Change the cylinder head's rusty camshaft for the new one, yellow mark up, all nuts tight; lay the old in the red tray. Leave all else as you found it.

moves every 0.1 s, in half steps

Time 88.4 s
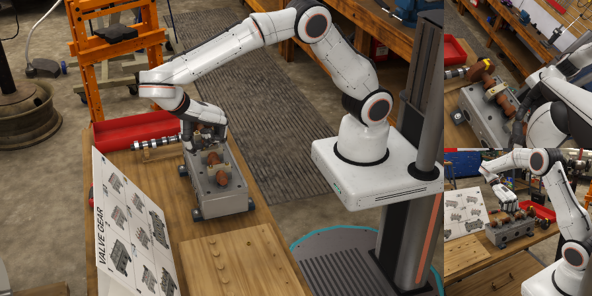C534 R472702548499600498574502567000t524554655i526578657m509562598r486557587l470557578e545613560

R502502502504396500500
R502502502502398500500t501509496i502491496m500501497r499501497l501501498
R502502502502400500500
R502502502502402500500t501510495i501489495m500501497r499501497l500501498
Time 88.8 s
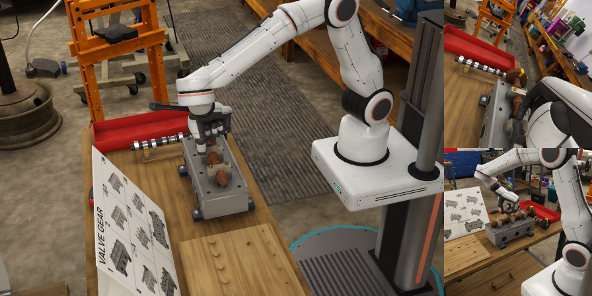C534 R473702548500600499506501600000t524554655i527578657m509563594r486558584l470558576e561604562

R502502502502406502500
R502500502500410502500t502511495i502488494m500501497r500501497l500501498
R502500502500412500500
R500500502500414500500t502512494m500500497r500502498l501501498
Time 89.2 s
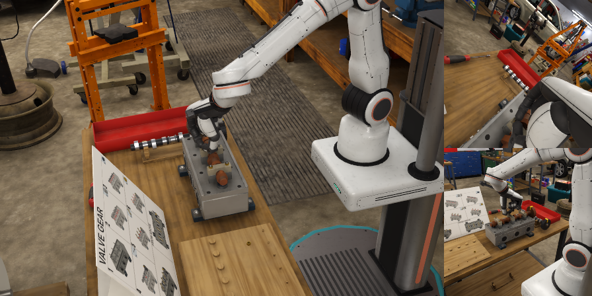C534 R472702549501600500440501580000t524554655i526578657m509564591r486559581l469559574e579598571

R500500502500416502500
R498500502498420502500
R498500500498428502500
R500500500498438502500
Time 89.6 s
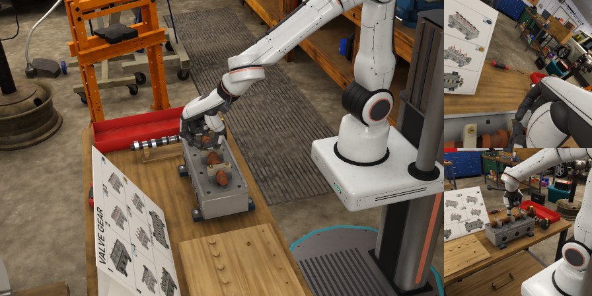C534 R472702549501600500405501532000t524554655i526578657m509563589r486561580l469560573e592597578

R500500500498448502500
R500500500498454502500
R502500500498460502500m500501500r500501499l500500499
R502502500498464502500
